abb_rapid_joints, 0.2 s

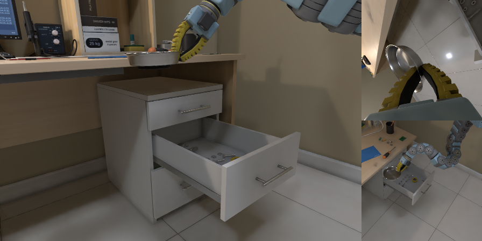R joints -84 5 -29 35 -45 -34 38, 129 548 431, -9 62 -78, 11 -77 -62, 2. Torso joints 74. Base. Camera -535 631 446, 95 -13 -28, -14 -99 -2
MoveAbsJ [-83.6,4.8,-29.2,35.1,-44.9,-34.3,38.5], vmax, fine, tool0;
g_MoveTo 1.8;
Set_torso [74.1];
Set_base [0.0,0.0,0.0];

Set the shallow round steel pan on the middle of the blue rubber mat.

MoveAbsJ [-83.6,7.1,-29.5,33.6,-49.7,-33.8,45.9], vmax, fine, tool0;
g_MoveTo 0.0;
